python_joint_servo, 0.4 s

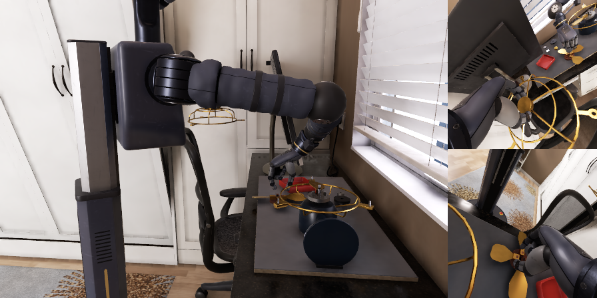R joints 81 30 -105 84 124 -69 -98, 479 -88 80, 0 1 -100, -75 66 1, 15, tips 15 26 125, 15 68 125, 6 43 74, -10 40 66, -21 39 59. L joints 89 99 -70 135 97 -66 9, 404 322 325, 0 0 -100, -87 49 1, 33, tips 15 -24 124, 23 -71 126, 7 -72 125, -10 -43 56, -22 -42 51. Torso joints 711. Base. Camera -117 -932 454, 41 89 -23, 91 -42 -2
right.servo_j([1.422, 0.529, -1.839, 1.460, 2.155, -1.206, -1.711])
right.gripper.move(0.015)
right.move_thumb(0.015, 0.026, 0.125)
right.move_index(0.015, 0.068, 0.125)
right.move_middle(0.006, 0.043, 0.074)
right.move_ring(-0.010, 0.040, 0.066)
right.move_little(-0.021, 0.039, 0.059)
left.servo_j([1.552, 1.722, -1.224, 2.352, 1.700, -1.146, 0.150])
left.gripper.move(0.033)
left.move_thumb(0.015, -0.024, 0.124)
left.move_index(0.023, -0.071, 0.126)
left.move_middle(0.007, -0.072, 0.125)
left.move_ring(-0.010, -0.043, 0.056)
left.move_little(-0.022, -0.042, 0.051)
torso.move(0.711)
base.move(0.000, 0.000, 0.000)

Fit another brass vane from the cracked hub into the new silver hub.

right.servo_j([1.401, 0.415, -1.850, 1.351, 2.136, -1.314, -1.876])
right.move_index(0.015, 0.067, 0.126)
right.move_middle(0.006, 0.043, 0.075)
right.move_ring(-0.010, 0.040, 0.065)
left.servo_j([1.554, 1.721, -1.220, 2.353, 1.702, -1.150, 0.152])
left.gripper.move(0.018)
left.move_thumb(0.016, -0.043, 0.119)
left.move_index(0.024, -0.062, 0.123)
left.move_middle(0.005, -0.062, 0.121)
left.move_little(-0.021, -0.042, 0.051)
